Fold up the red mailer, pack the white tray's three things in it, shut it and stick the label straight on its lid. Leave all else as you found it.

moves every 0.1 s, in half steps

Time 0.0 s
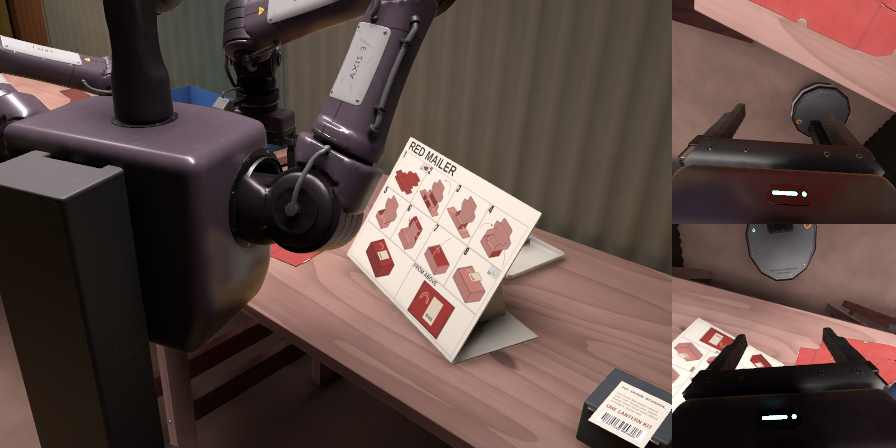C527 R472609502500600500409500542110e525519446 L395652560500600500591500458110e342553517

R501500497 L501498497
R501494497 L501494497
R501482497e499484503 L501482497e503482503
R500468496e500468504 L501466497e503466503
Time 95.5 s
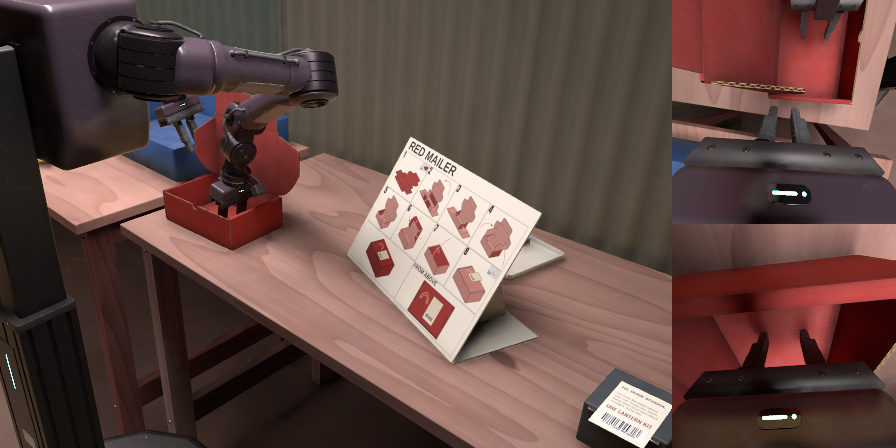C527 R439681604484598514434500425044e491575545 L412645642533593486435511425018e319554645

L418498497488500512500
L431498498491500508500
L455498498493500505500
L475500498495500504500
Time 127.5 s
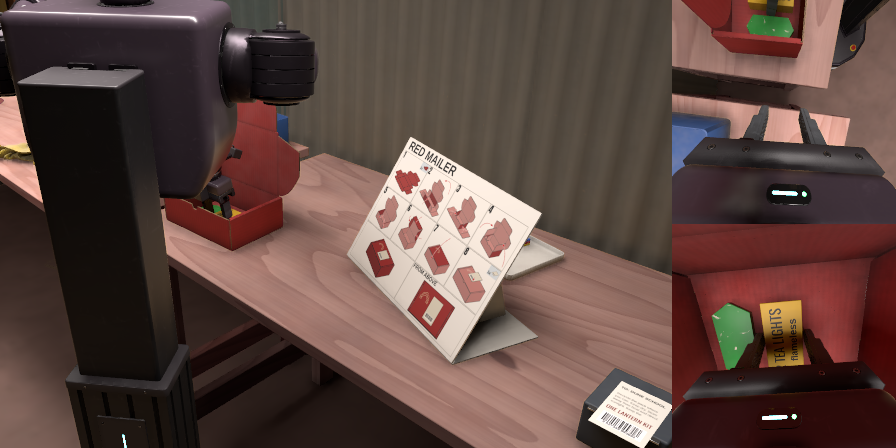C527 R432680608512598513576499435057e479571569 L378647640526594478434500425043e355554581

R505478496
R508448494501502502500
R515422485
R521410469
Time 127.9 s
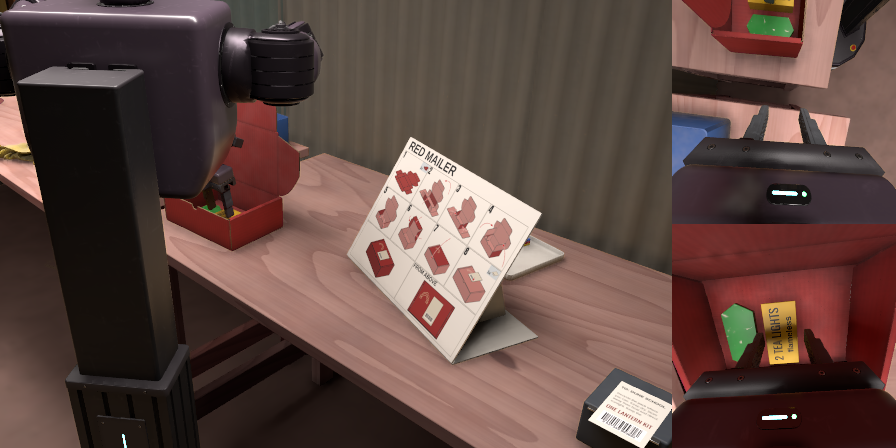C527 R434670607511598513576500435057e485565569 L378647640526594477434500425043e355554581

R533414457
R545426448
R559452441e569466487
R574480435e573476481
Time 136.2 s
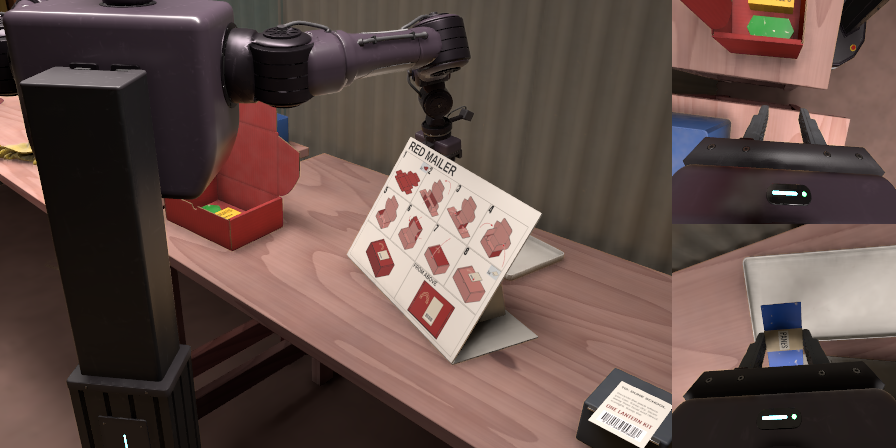C527 R564654610514598510557500418050e546556534 L378647640526594478434500425043e355554581

R402482545500486500500
R398484532501486502500
R397488504501488502500e485492520
R398490477500490500500e494490507
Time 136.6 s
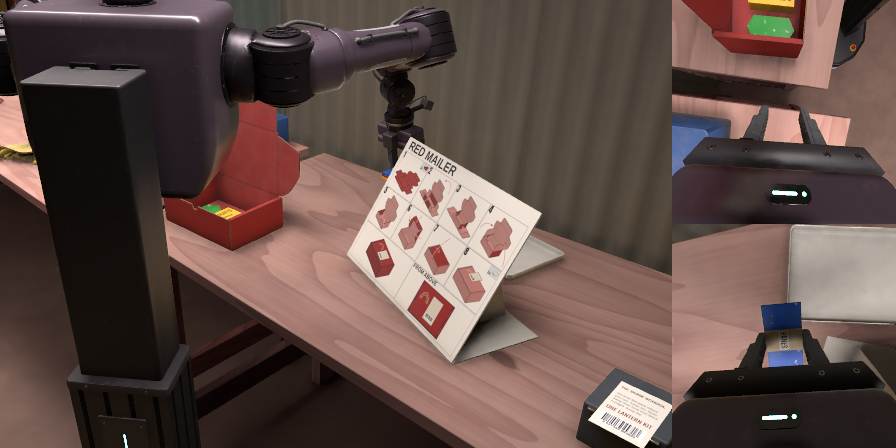C527 R545651617513599511565500424050e542555540 L378647640526594477434500425043e355554581

R408494449500492500500e507494490
R416498432500492500500
R420500424501492502500
R424502422498492501500
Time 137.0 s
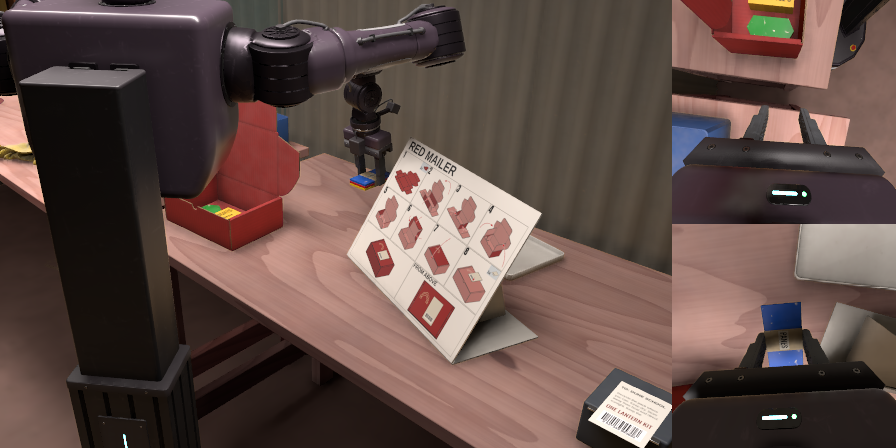C527 R523651604512598513570500429050e546554534 L378647640526594478434500425043e355554581

R426502421498494501500
R423502420500494500500
R421502421500494500500e497498503
R420502424498494501500
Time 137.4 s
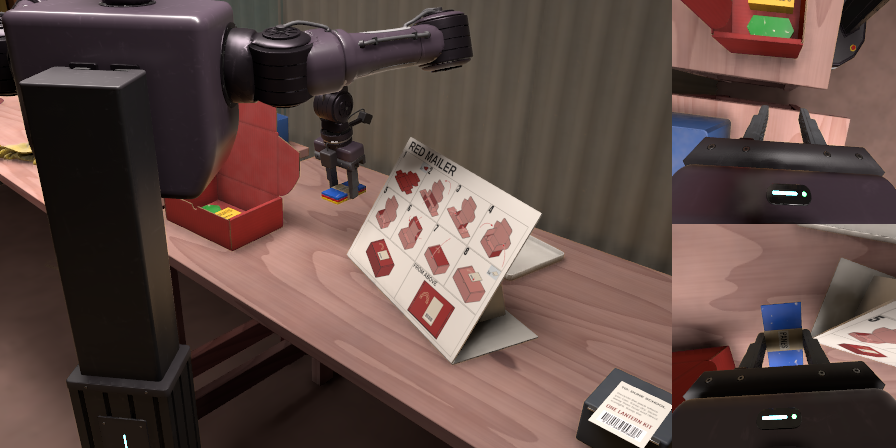C527 R506651587512598513573500432050e548554531 L378647640526594477434500425043e355554581

R417502430498494501500
R413504436
R407504452500498500500
R400504467e432488584
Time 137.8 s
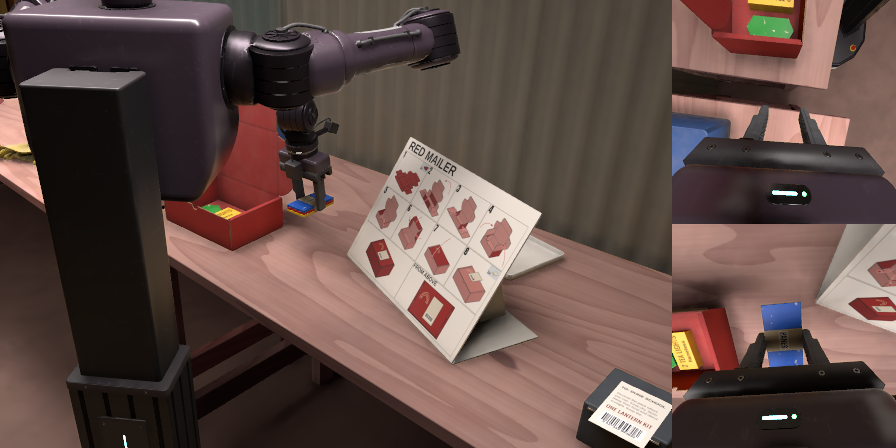C527 R487652573511598513576500434050e542556540 L378647640526594478434500425043e355554581

R398502497e410480594
R399502525e398472586
R405500548e400482570
R414496562
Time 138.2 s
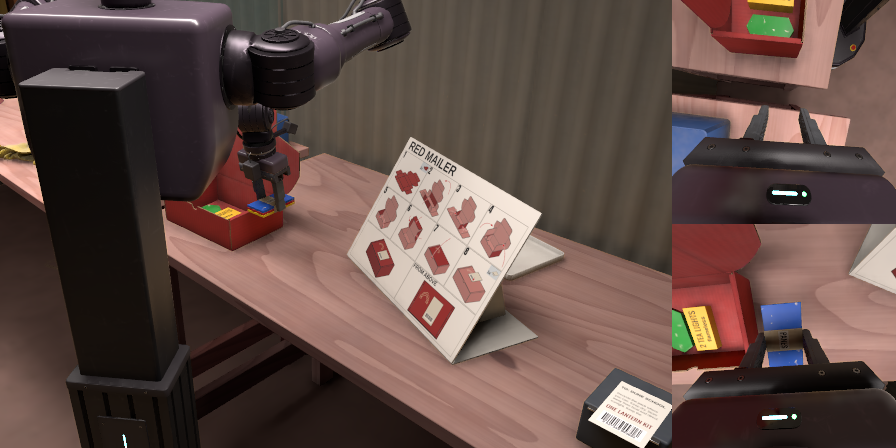C527 R468653576512598513576499435050e521551558 L378648640526594477434500425043e355555581

R421496568
R426500570
R431510567
R443524558
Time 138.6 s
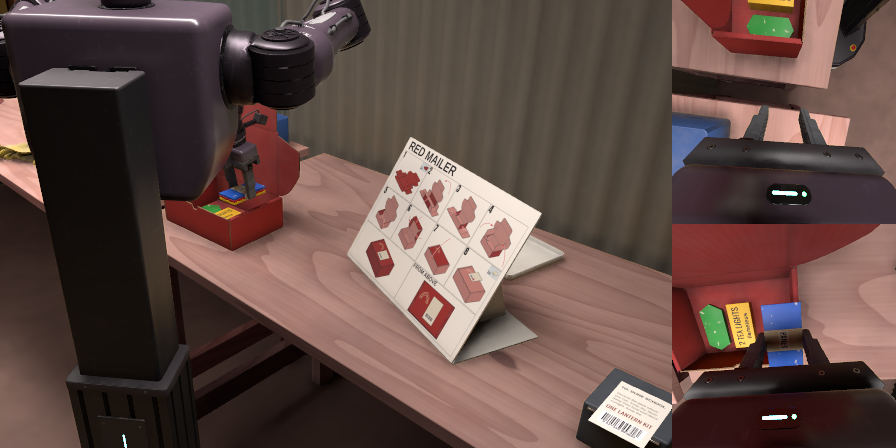C527 R448654593512599512575499434050e503553567 L378647640526594478434500425043e354554581

R467548534
R491568510
R508574494
R513566490
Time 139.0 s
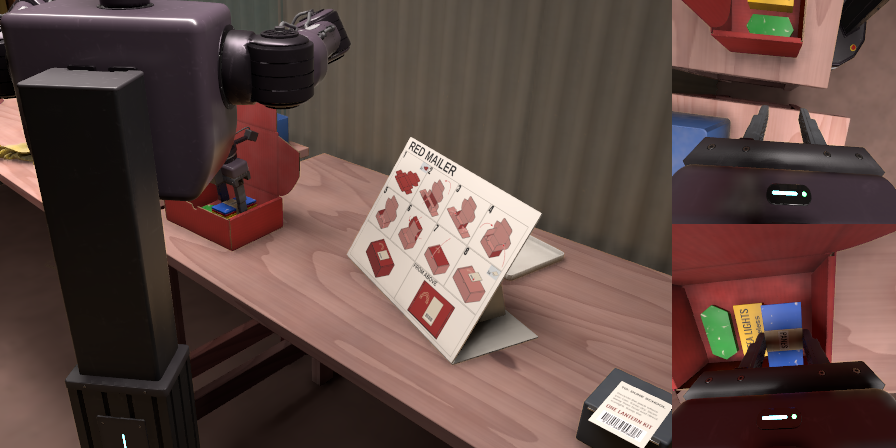C527 R444667598512599513576500434050e497562568 L378647640526594478434500425043e354554581

R508552492
R504542494
R501534497
R501528497
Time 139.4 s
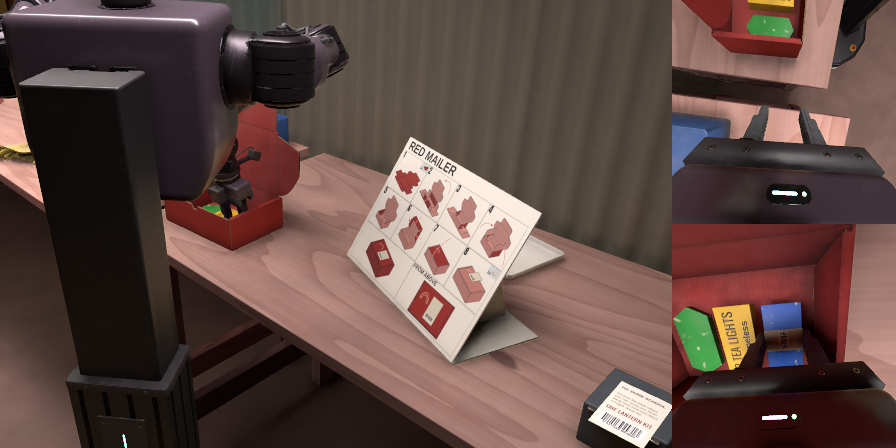C527 R445678597511599513576500434050e495568568 L378647640526594478434500425043e354554581

R503514497
hold
hold
hold
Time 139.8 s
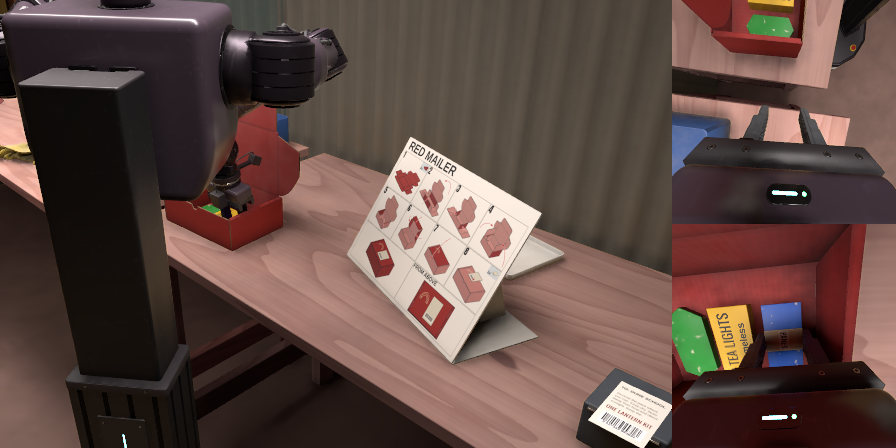C527 R445680597511599513576500435050e495569568 L378647640526594478434500425043e354554581

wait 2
R504500498
hold
R505500498
R504498498
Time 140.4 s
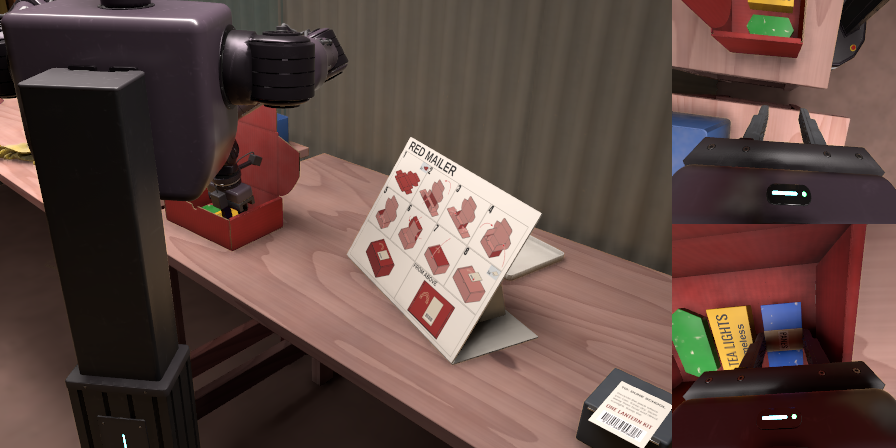C527 R445680597511599513576500435050e495570568 L378647640526594477434500425043e354554581

hold
hold
R501498497500500500510 L529510472507500510500
R501494497500500500507 L559520450514500518500
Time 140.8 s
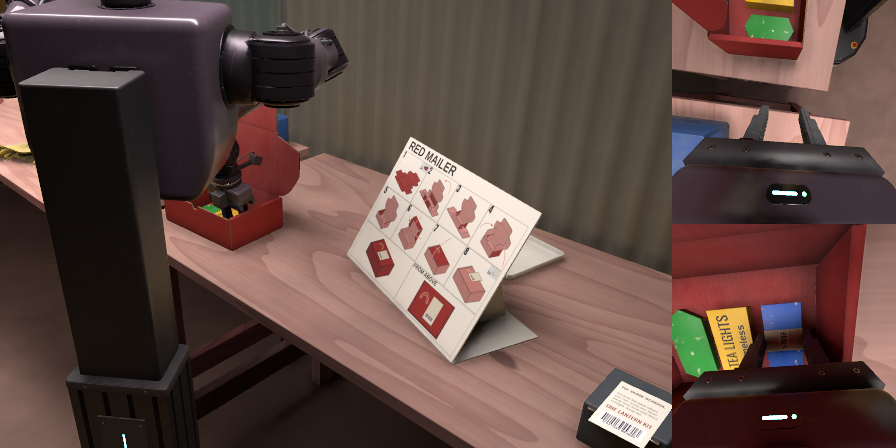C527 R445680597511599513576500435050e495570568 L382649637521596480434499425043e352554581

R500470496 L572518444520500520500e465490489
R500444496 L571518447520500522500e495492498
R496426500502500499500 L571520449520500522500e518496505
R491420504503500497500 L568524450517500519500
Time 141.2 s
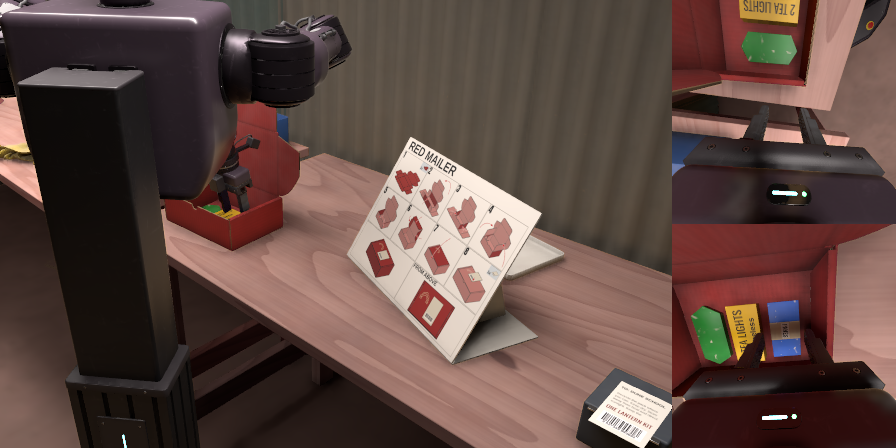C527 R444667598512598514576500435057e497563568 L398654626506600495434500425043e347552579

R489422509506500493500 L547532464513500514500
R487432510509500492500 L525540478508500508500
R488452507508500494500 L510534489
R493470505505500496500e481472502 L502524495501500502500
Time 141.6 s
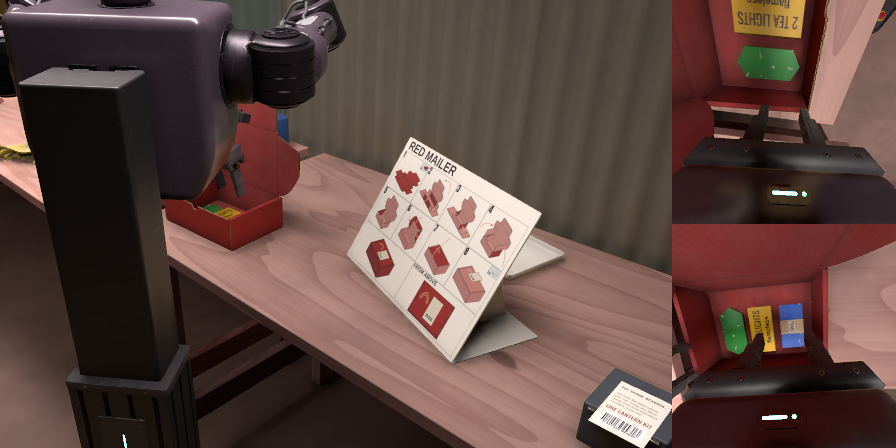C527 R442655600516597519575500434057e494556569 L403662622500600500434500424043e352555581

R498486501e487482501 L499518498
L501520497
hold
L499520498
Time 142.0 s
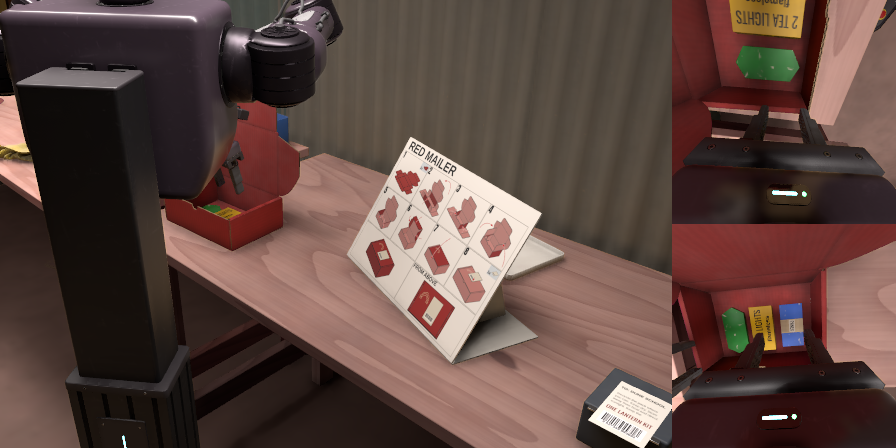C527 R442653599517597520576500435057e492553569 L403662622500600501434500424043e353556581

hold
hold
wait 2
R503498501
R502498504
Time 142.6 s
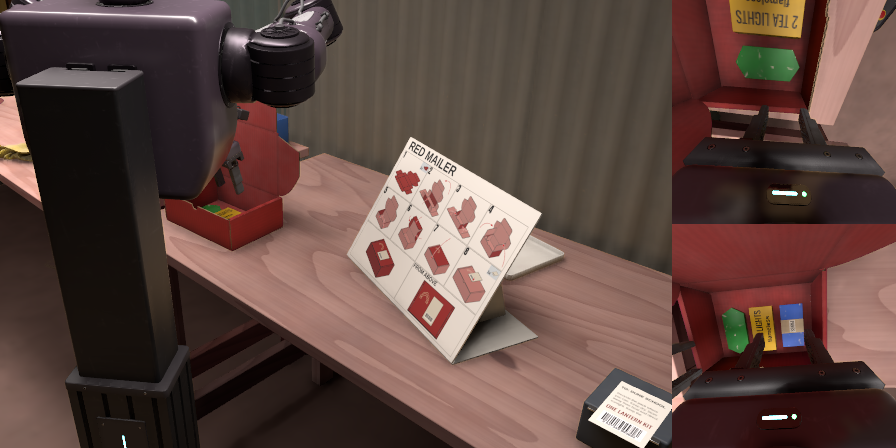C527 R442654600517597520576500435057e492553569 L403662622500600500434500424043e353556581

R502500504
hold
hold
hold
R516498486502514505460
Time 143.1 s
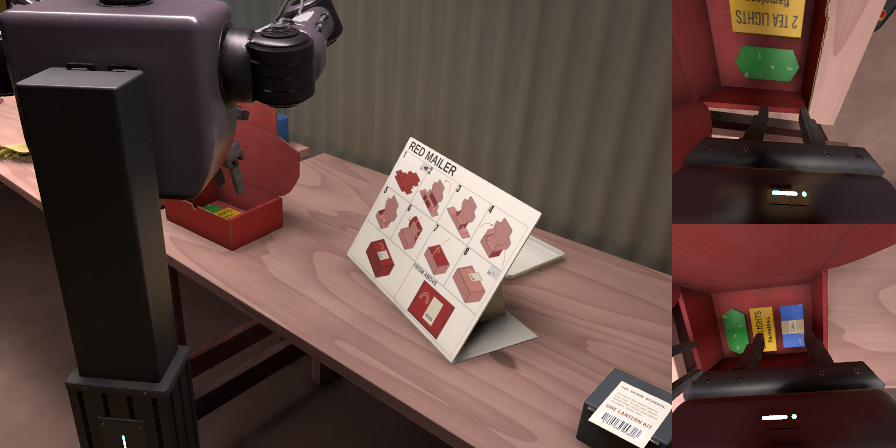C527 R442654600517597520576500435057e492553569 L403662622500600500434500424043e353556581

R531496476506528513460
R536494473506532515460
R536494473505532515500e556490484
R535496471505532515500e549478483
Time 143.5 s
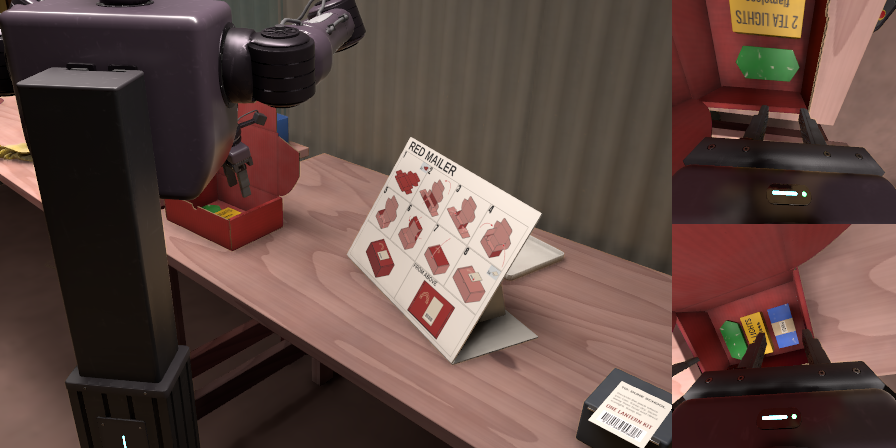C527 R449653595511597521558510419045e505553566 L403662622500600500434500424043e353556581

R534496472506532513460e548484481
R534496474504534514470
R537496475504534514500
R536494478505532515500
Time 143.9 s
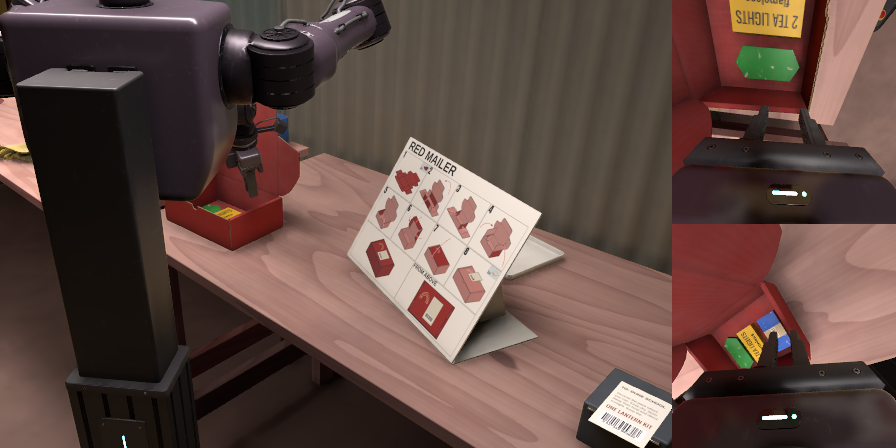C527 R456651589507597522534519408017e516551561 L403662622500600500434500424043e353556581

R533496481503530516500
R533496485500532515500
R534496492500532515500
R533496496499530518500
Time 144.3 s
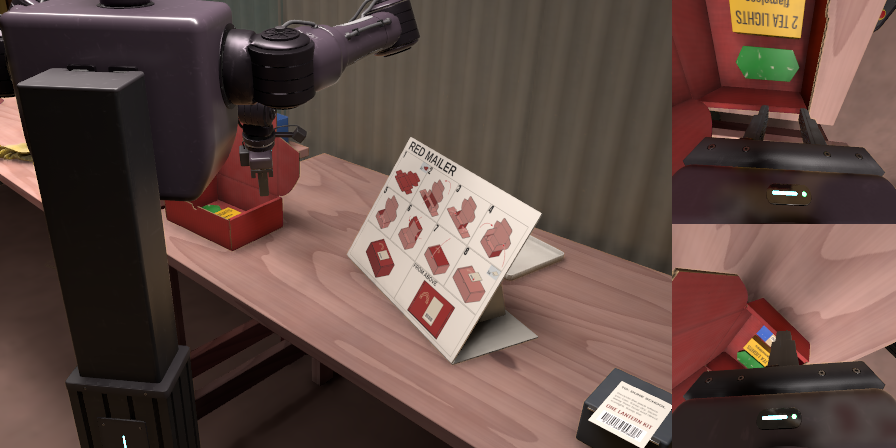C527 R464650585500597523508523403000e529553553 L403662622500600500434500424043e353556581

R534496498497530519500
R533496501497530519500
R532498503496530517500
R529498502495530518500
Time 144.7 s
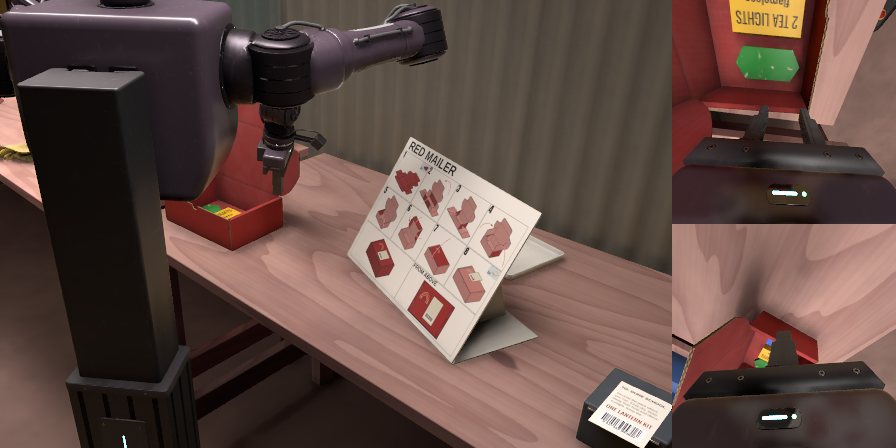C527 R471650585492597522483520404000e540555543 L403662622499600500434500424043e353556581

R530496504495530519500
R531494506495530519500
R533496510495530518500
R533496516493530518500
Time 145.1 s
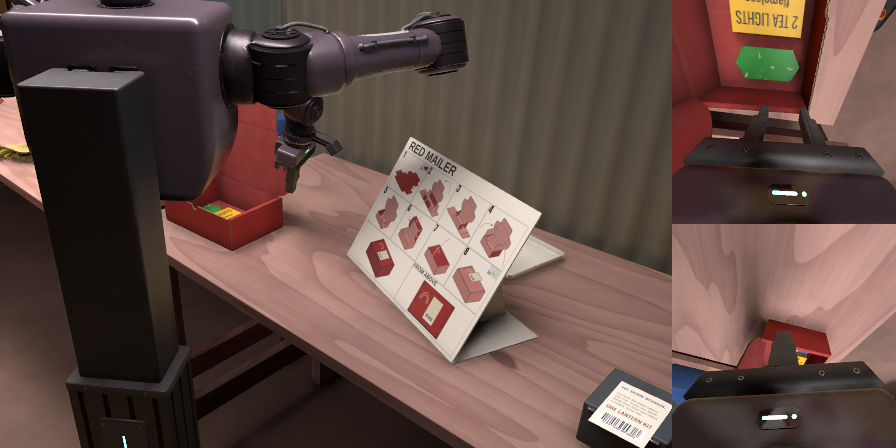C527 R477649586484596521461514409000e548557532 L403662622499600500434500424043e353556581

R534496522489528520500
R536496532487526521500
R535496544485524520500
R520496555484520518500
